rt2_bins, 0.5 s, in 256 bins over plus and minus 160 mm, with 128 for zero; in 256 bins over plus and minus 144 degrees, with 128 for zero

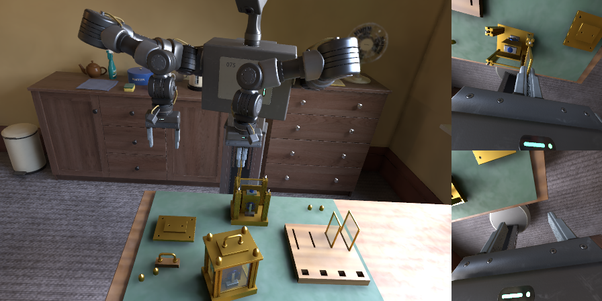R 399 -239 238, 0 0 -100, 20 -98 0, 80. L 440 43 238, 0 0 -100, 21 -98 0, 3. Base. Camera 1280 122 765, -86 -13 -50, -19 98 7

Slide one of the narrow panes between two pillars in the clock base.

0 128 128 128 128 128 128 69 128 128 72 128 128 128 255 128 128 128
